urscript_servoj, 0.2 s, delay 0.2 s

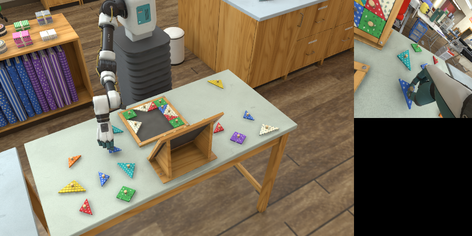R joints 40 26 56 16 -60 6, 606 -495 41, 0 0 -100, 94 -34 0, 2, tips 15 34 124, 16 58 126, 6 44 71, -10 40 62, -21 39 56. Torso joints 403. Base. Camera 1671 -756 1182, -63 38 -68, 53 85 -2
servoj([0.6944, 0.4502, 0.9718, 0.2759, -1.0533, 0.1114])
rq_move(250)
set_thumb([0.015, 0.034, 0.124])
set_index([0.016, 0.058, 0.126])
set_middle([0.006, 0.044, 0.071])
set_ring([-0.010, 0.040, 0.062])
set_little([-0.021, 0.039, 0.056])
set_torso([0.403])
set_base([0.000, 0.000, 0.0000])

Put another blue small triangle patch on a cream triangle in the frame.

servoj([0.5235, 0.4656, 1.3984, 0.2952, -1.3001, 0.2112])
rq_move(255)
set_thumb([0.015, 0.041, 0.122])
set_index([0.017, 0.051, 0.124])
set_middle([0.006, 0.044, 0.066])
set_ring([-0.010, 0.041, 0.059])
set_little([-0.021, 0.041, 0.054])
